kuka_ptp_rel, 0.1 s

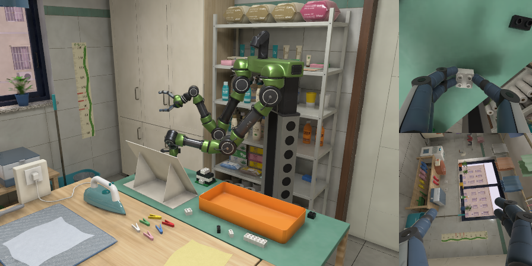R joints 14 17 139 0 -106 0, 608 -355 405, 97 -25 0, 0 0 100, 106, tips 0 -63 146, 12 61 147, -12 61 147. L joints -24 30 71 40 -96 100, 575 -78 24, 0 0 -100, -34 -94 0, 25, tips 0 20 144, 12 -22 146, -12 -22 147. Torso joints 562. Base. Camera 889 1830 840, -23 -93 -29, -97 25 0

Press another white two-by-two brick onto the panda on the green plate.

R: GRIP(106.3)
L: PTP_REL {A1 0.29, A2 -1.63, A3 4.48, A4 0.66, A5 -2.11, A6 -2.58}
L: GRIP(9.7)
